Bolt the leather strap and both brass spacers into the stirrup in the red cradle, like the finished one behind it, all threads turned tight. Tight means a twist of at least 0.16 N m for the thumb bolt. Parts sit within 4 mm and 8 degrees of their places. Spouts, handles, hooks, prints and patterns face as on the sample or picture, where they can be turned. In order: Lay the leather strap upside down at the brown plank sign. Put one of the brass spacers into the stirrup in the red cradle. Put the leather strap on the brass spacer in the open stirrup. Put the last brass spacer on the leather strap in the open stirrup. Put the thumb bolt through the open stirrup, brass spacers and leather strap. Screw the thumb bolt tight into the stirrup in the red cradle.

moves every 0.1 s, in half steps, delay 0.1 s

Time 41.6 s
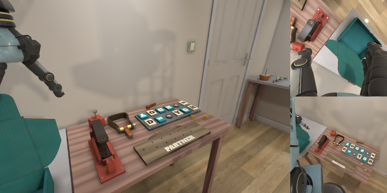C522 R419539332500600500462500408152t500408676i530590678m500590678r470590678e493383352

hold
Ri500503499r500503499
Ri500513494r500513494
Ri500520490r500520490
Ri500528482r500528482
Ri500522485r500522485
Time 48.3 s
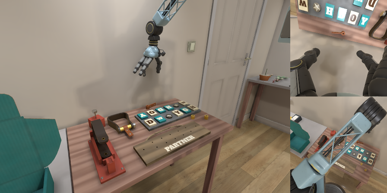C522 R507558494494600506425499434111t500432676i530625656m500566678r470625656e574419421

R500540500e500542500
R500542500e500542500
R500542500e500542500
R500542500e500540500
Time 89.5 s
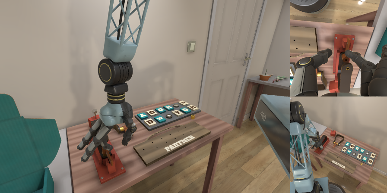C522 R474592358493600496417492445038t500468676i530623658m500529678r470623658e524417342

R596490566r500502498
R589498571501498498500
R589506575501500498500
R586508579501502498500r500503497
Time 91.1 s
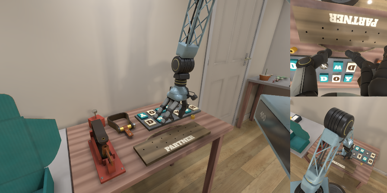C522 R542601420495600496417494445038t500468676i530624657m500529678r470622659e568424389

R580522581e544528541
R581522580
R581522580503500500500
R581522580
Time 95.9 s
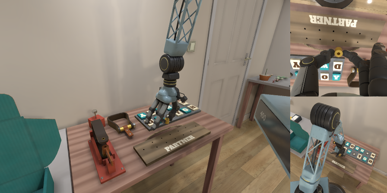C522 R519595400497600498416496445020t500477675i530606671m500520677r470600674e547417368

R420474423e452482429
R417474424e458484428
R415476423e460488432
R414480424e459494437
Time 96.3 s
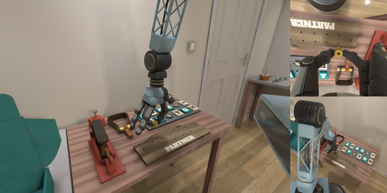C522 R503590384497600498416496445020t500477675i530606671m500520677r470600674e537413354

R412484427e458498438
R412492427e455506443
R407500431e451512448
R407508434e446520455
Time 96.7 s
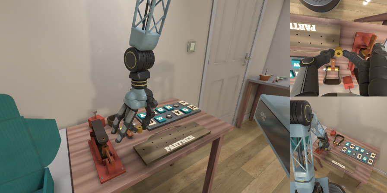C522 R485587370497600498416496445020t500477675i530606671m500520677r470600674e528414341

R404516439499502502500e441528458
R409526448499506502500e439534464
R419530459499510502500e441538473
R438530473500510500500e454534482
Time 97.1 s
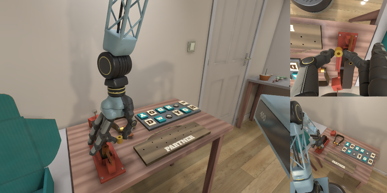C522 R467591358497600498415496447019t500477675i530606671m500520677r470600674e516421333

R458524487499508502500e467526491
R477516494500506503500e482516497
hold
hold
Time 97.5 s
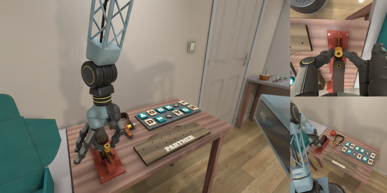C522 R459596355496600498412496452019t500477675i530606671m500520677r470600674e511424332

hold
hold
R497504505501500498500
R494508513501500496500
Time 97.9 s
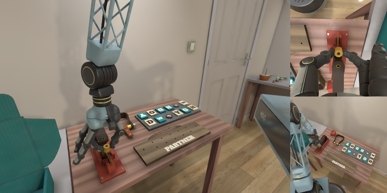C522 R459596355496600498412495452019t500477675i530606671m500520677r470600674e511425332

R489510519
R488506521
R489502519
R491500516
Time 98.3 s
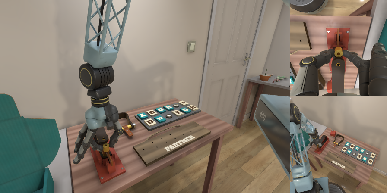C522 R457597359498600498412497452019t500477675i530606671m500520677r470600674e509427333

hold
hold
hold
hold
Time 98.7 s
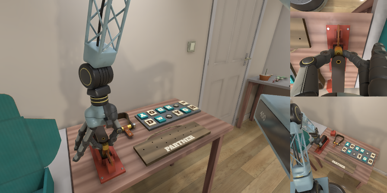C522 R456597360498600498412497452019t500477675i530606671m500520677r470600674e508428334

hold
Rt500502499i500502498m500497499
Rt500499500i500501500m500499500
Rm500501500
Rt500499500
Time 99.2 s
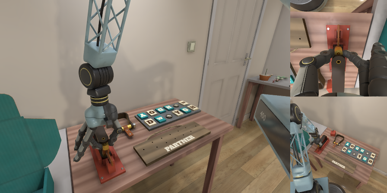C522 R456597360498600498412497452021t500476676i530605672m500521678r470600674e508427334

Rt500499500m500501500
Rt500498500i500500501m500502500r500502499
R502502497503500502500t500498500
R505504489504500505500i500504497m500502500r500506497
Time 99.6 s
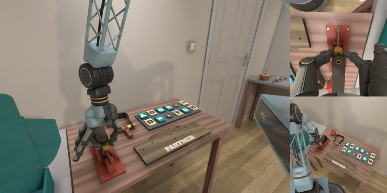C522 R456597360497600499412497452025t500474676i530607671m500522678r470601673e508427334

R511508481506500509500i500509493m500502500r500514492
R513510478509500511500t500499500i500508495r500516489
R513510478509500511500i500515489r500514490
R508508481506500509500i500510492m500501500r500509492
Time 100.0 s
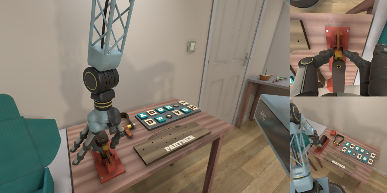C522 R458599356491599504412494452028t500473676i530613666m500524678r470615665e509426331

R506504492504500505500i500508493r500510492
Ri500506494
Rr500503497
Ri500504497r500504496
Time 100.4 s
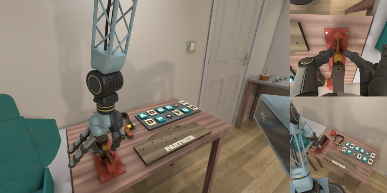C522 R459600355488599506413492452028t500473676i530622658m500525678r470622660e509425330

Rr500504496
Rt500503500m500497500r500505495
Rt500505500m500496500
Rm500496500r500504496
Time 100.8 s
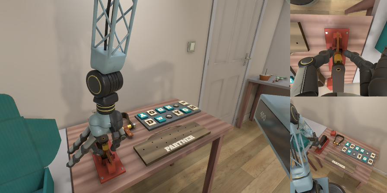C522 R459600355488599506413492452025t500475676i530625657m500523678r470620661e509425330

R500500500499500502500t500505500m500495500
R499500502t500505500m500496500
R497500505500500500500t500501500m500499500
R494500508t500506498i500498501m500491497r500503497
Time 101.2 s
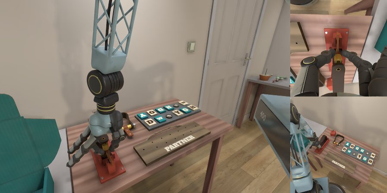C522 R458600356488599505413492452015t500480676i530625657m500519678r470620661e509425331

R492500511t500501500i500500499m500499500r500505496
R491500516t500503499i500500499m500496499
R491500516t500507498i500495505m500491497r500501499
R492500514t500505499i500493505m500494498r500494505
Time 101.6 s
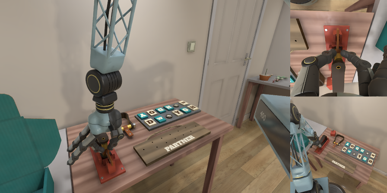C522 R457600358488599506413492452007t500483675i530623658m500514676r470622660e509426332

R494500513t500503499i500492506m500497499r500492506
R495500511t500499501i500493506m500502502r500496503
R495500507t500498501i500500499m500503502r500499500
Ri500505496m500503502r500500499
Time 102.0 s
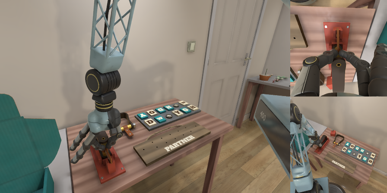C522 R456600360488599505413492452003t500485674i530612668m500511676r470614666e509427333

R498500503t500499501i500507495
R499500502i500508494r500502499
Ri500507494r500504498
Ri500505496m500501500r500504497
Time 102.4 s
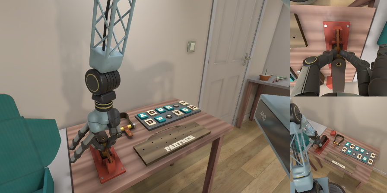C522 R455600360488599506413492452005t500484675i530619662m500513677r470617664e509427333

Rt500497501i500505496m500504501r500508493
R505496493t500493501i500505496m500507501r500505495
R510488485500498500500t500488500i500505496m500510500r500504497
R519468479500494500500t500488500m500511500r500503497
